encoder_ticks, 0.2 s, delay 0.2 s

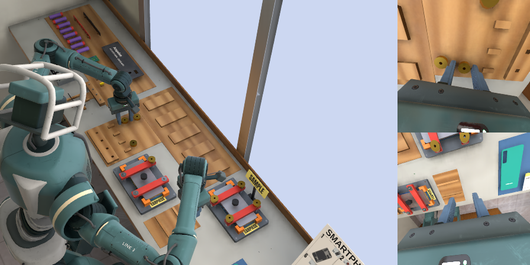R joints 122 73 -103 122 -73 100 -130, 353 -311 173, 0 -1 -100, -1 -100 1, 40. L joints 83 59 -93 115 83 -84 -42, 408 247 5, 1 1 -100, -99 15 -1, 37. Torso joints 369. Base. Camera -154 -991 1545, 39 51 -77, 84 -55 5
3432,2880,875,3433,1212,3186,565,40,2994,2718,993,3358,2988,1094,1572,37,369,0,0,2048

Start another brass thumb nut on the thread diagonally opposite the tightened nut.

3432,2880,875,3433,1212,3186,565,40,2993,2719,993,3357,2987,1095,1571,24,369,0,0,2048
